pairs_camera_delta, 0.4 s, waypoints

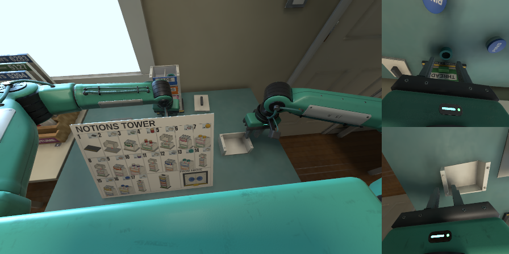R 254 33 586, -1 58 81, -99 9 -7, 30. L -109 -65 711, -1 29 96, -100 0 -1, 56. Base. Head -6 54. Camera 587, 0 -58 -81

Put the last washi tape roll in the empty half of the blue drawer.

R: position x=+0 y=+0 z=+0 | L: position x=-1 y=+20 z=+25 rotation rx=+0.4 ry=+0.2 rz=-0.4 | base forward=+0 left=+0 turn_left=+0.0 | head pan=+0.1 tilt=+0.0
